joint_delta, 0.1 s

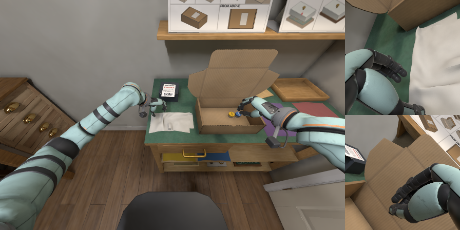R joints 2 70 9 143 59 -57 52, 437 -265 202, 47 17 -87, 81 31 50, 2, tips 13 32 105, 18 47 105, 3 47 105. L joints 52 35 -36 97 80 -80 21, 541 68 66, 2 -3 -100, -60 80 -4, 49, tips 13 -8 105, 18 -70 105, 4 -70 105. Torso joints 220. Base. Head 0 43. Camera 154 -1 536, 62 0 -79, 0 -100 0

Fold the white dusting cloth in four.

R500500500500500500500499t500500500i500499500m500500500 L494499498511456497566496t500496500i500503500m500502500 E499500
